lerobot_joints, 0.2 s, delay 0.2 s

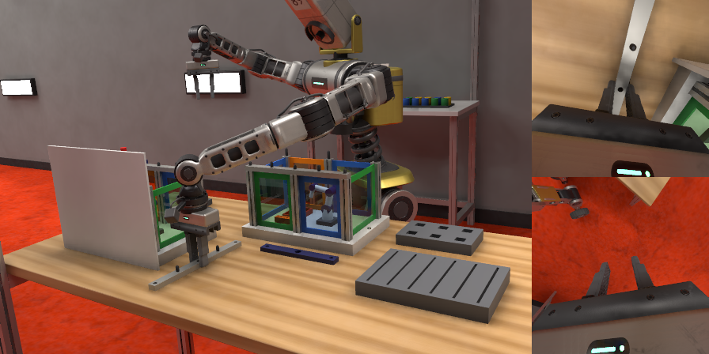R joints 117 74 -89 99 -78 115 -58, 380 -400 315, 0 0 -100, 100 -9 0, 39. L joints 80 38 -101 49 -85 73 48, 567 353 16, 0 0 -100, 59 -81 0, 20. Torso joints 420. Base. Camera 722 1487 477, -27 -93 -24, -95 29 -7
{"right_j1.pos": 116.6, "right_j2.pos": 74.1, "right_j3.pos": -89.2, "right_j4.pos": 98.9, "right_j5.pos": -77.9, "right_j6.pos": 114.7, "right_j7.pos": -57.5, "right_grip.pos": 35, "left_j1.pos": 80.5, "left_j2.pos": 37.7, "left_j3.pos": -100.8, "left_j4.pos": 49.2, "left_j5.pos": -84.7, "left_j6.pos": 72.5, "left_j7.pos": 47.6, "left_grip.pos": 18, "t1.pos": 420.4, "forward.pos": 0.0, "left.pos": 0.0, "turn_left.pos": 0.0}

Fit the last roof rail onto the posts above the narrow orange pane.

{"right_j1.pos": 116.6, "right_j2.pos": 74.1, "right_j3.pos": -89.2, "right_j4.pos": 98.9, "right_j5.pos": -77.9, "right_j6.pos": 114.7, "right_j7.pos": -57.5, "right_grip.pos": 35, "left_j1.pos": 89.2, "left_j2.pos": 43.1, "left_j3.pos": -99.8, "left_j4.pos": 60.5, "left_j5.pos": -85.3, "left_j6.pos": 80.6, "left_j7.pos": 49.9, "left_grip.pos": 0, "t1.pos": 420.5, "forward.pos": 0.0, "left.pos": 0.0, "turn_left.pos": 0.0}
